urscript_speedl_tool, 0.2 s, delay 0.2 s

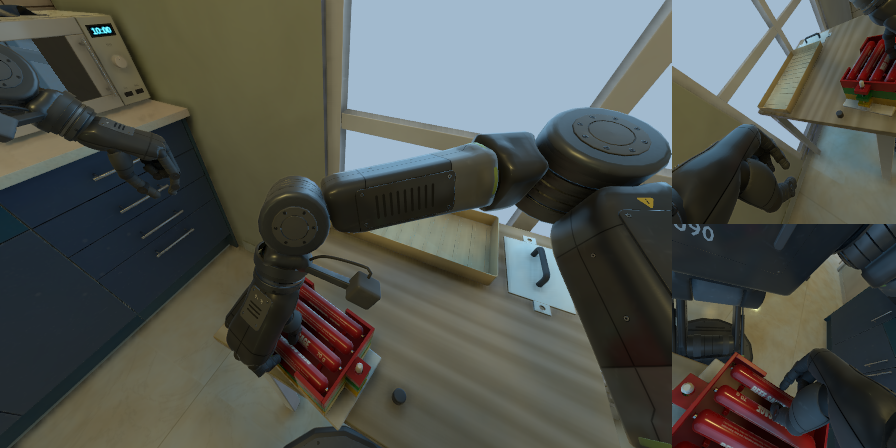R -73 380 125, 11 99 13, -62 17 -77, 9, tips 16 31 124, 15 65 125, 7 45 63, -10 43 56, -22 42 51. L -328 280 374, 0 100 -1, -91 0 -42, 4, tips 16 -33 123, 16 -60 124, 6 -43 73, -10 -40 65, -21 -39 59. Base. Head -3 35. Camera 1271, 1 70 71, 100 -1 0

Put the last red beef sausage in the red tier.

speedl(in_tool([0.037, -0.070, -0.064, -0.01, 0.04, 0.17]), a=5) # right
rq_move(211) # right
set_thumb([0.000, 0.000, 0.000]) # right
set_index([0.000, 0.000, 0.000]) # right
set_middle([0.000, 0.000, 0.000]) # right
set_ring([0.000, 0.000, 0.000]) # right
set_little([0.000, 0.000, 0.000]) # right
speedl(in_tool([0.000, 0.000, 0.000, 0.00, 0.00, 0.00]), a=5) # left
rq_move(224) # left
set_thumb([0.003, -0.010, -0.001]) # left
set_index([0.000, 0.000, 0.000]) # left
set_middle([0.000, 0.000, 0.000]) # left
set_ring([0.000, 0.000, 0.000]) # left
set_little([0.000, 0.000, 0.000]) # left
set_base([0.000, 0.000, 0.00])
set_head([0.00, 0.00])
